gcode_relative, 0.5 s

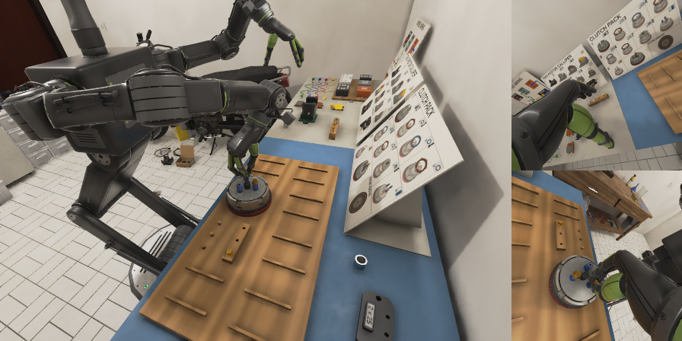R 446 -64 103, 2 -1 -100, -69 -72 -1, 1, tips 11 38 123, 23 49 124, 5 60 125, -10 43 56, -22 42 51. L 496 292 317, 0 0 -100, -100 0 0, 96, tips 15 12 123, 21 -106 124, 4 -106 125, -13 -107 122, -28 -104 102. Base. Camera 624 -565 505, -23 77 -60, 97 24 -7

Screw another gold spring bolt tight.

T1 G91 G1 X0.2 Y-2.1 Z-1.5 A0.7 B-0.1 C-62.3 S0.0
T1 M100 (thumb) 2.7 1.2 -0.5
T1 M100 (index) 0.5 3.0 1.8
T1 M100 (little) -0.4 0.0 -1.0
T2 G91 G1 X-0.5 Y0.1 Z0.2
